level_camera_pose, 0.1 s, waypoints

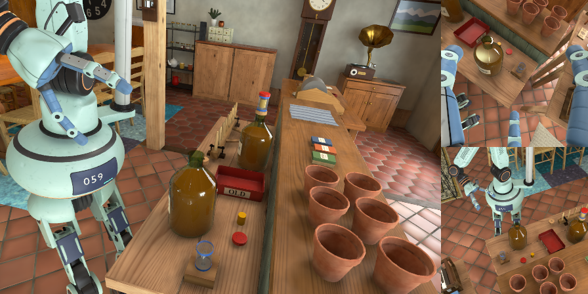R -185 159 442, 77 61 18, 5 22 -97, 142, tips 0 -82 147, 71 41 147, -71 41 147. Base. Camera 1318, 5 46 89, 99 -11 0
R454540360577561518505522403142t500500500i500500500m500500500 B500500500

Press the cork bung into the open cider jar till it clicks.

R459539362577561517505522402126t500512500i490494500m510494500 B499501500
